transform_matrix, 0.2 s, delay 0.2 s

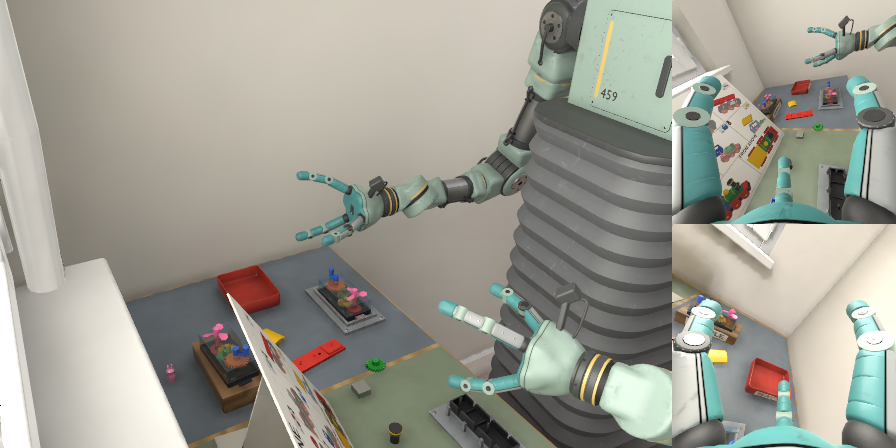R 556 -271 209, 100 5 0, 5 -99 10, 142, tips 0 -82 147, 71 41 147, -71 41 147. L 483 156 232, 44 -90 -7, -87 -44 23, 142, tips 0 82 147, 71 -41 147, -71 -41 147. Base. Camera 895 666 723, -34 -81 -47, -92 38 1
right matrix: -0.004 0.052 0.999 0.556 0.102 -0.993 0.052 -0.271 0.995 0.102 -0.001 0.209; gripper: 0.142; thumb: 0.000 -0.082 0.147; index: 0.071 0.041 0.147; middle: -0.071 0.041 0.147
left matrix: 0.234 -0.868 0.438 0.483 0.040 -0.441 -0.896 0.156 0.971 0.227 -0.069 0.232; gripper: 0.142; thumb: 0.000 0.082 0.147; index: 0.071 -0.041 0.147; middle: -0.071 -0.041 0.147
base: 0.000 0.000 0.000

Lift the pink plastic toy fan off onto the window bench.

right matrix: 0.238 0.090 0.967 0.579 0.169 -0.984 0.050 -0.250 0.956 0.152 -0.250 0.176
left matrix: 0.235 -0.868 0.438 0.483 0.040 -0.441 -0.896 0.156 0.971 0.228 -0.069 0.232
